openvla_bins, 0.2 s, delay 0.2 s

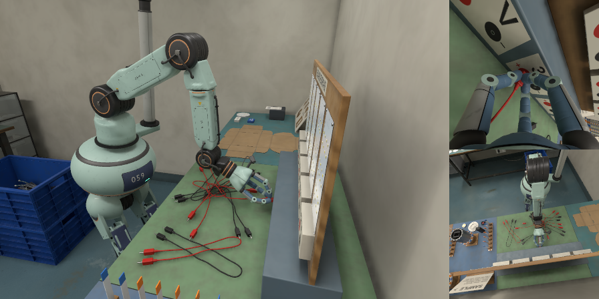R 152 162 877, 83 56 -6, -4 -4 -100, 3, tips 0 -12 146, 2 1 142, -10 9 147. Base. Camera 556, -1 -92 -40

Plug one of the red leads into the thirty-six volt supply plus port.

122 118 129 128 109 123 45 128 121 129 137 133 130 122 130 128 128 128 128
